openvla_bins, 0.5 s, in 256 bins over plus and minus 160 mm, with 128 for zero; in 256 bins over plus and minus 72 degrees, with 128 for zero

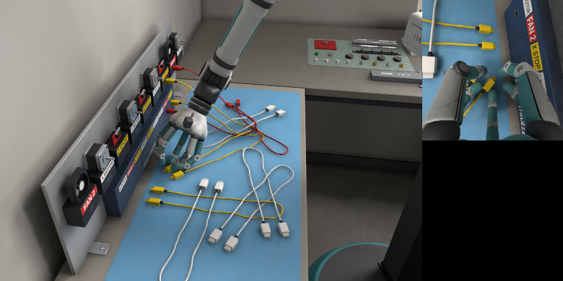R -107 55 1039, -47 88 6, -50 -32 81, 42, tips 0 -29 147, 27 -9 146, 17 23 146, -17 23 147, -27 -9 146. Camera 688, -1 -81 -59

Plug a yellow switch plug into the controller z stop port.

130 133 134 128 128 128 28 128 137 128 118 131 128 121 120 128 134 121 128 138 131 129
